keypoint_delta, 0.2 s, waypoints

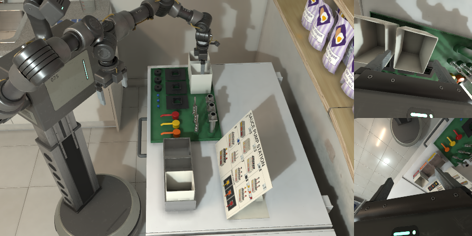R -236 892 944, 0 100 0, 58 0 82, 110. L 141 1252 1553, 0 100 0, 5 0 -100, 110. Base. Camera 1434, 0 74 67, 100 0 0

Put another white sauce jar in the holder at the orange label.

R500500500 L500504500 B500500500
